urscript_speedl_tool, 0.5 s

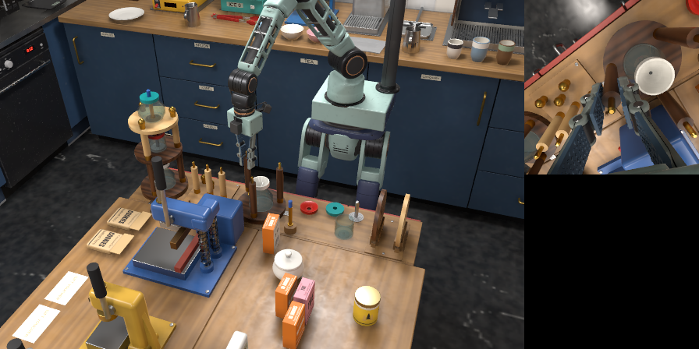R -79 1014 1423, 0 100 0, 76 0 -65, 20. Base. Camera 1172, -2 60 80, 100 3 0

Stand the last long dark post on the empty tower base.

speedl(in_tool([0.000, 0.000, 0.019, 0.00, 0.00, 0.00]), a=5)
rq_move(233)
set_base([0.000, 0.000, 0.000])
